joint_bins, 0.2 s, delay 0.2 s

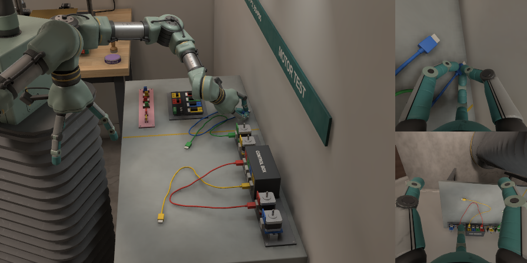R joints 113 51 -78 117 -116 139 109, 381 -244 296, 0 0 -100, 0 100 0, 142, tips 0 -82 147, 71 41 147, -71 41 147. L joints 79 51 -104 97 65 -105 -31, 580 462 15, 42 64 -64, 35 53 77, 10, tips 0 7 146, 15 -5 146, -15 -5 146. Torso joints 367. Base. Camera 968 -1002 914, -30 78 -55, 93 36 -1

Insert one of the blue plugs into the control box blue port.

128 128 128 128 128 128 128 255 128 128 128 128 128 128 128 128 128 129 129 128 131 130 125 130 0 128 128 128 126 129 127 130 129 127 128 128 128 128
